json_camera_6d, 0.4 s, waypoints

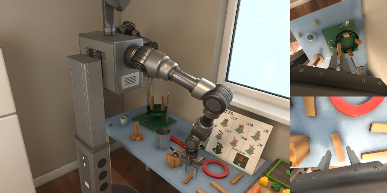R 245 419 1231, -1 92 40, 77 26 -59, 49. L 42 -91 1731, -1 92 40, 98 -7 17, 11. Base. Camera 1667, 1 -92 -40
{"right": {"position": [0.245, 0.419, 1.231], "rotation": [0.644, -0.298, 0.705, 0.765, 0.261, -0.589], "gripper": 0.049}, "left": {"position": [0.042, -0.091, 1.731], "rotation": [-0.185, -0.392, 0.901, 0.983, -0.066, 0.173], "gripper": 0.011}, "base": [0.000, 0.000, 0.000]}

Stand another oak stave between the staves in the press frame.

{"right": {"position": [0.244, 0.440, 1.240], "rotation": [0.643, -0.298, 0.705, 0.765, 0.261, -0.588], "gripper": 0.049}, "left": {"position": [0.041, -0.031, 1.756], "rotation": [-0.194, -0.377, 0.906, 0.981, -0.063, 0.184], "gripper": 0.000}, "base": [0.000, 0.000, 0.000]}
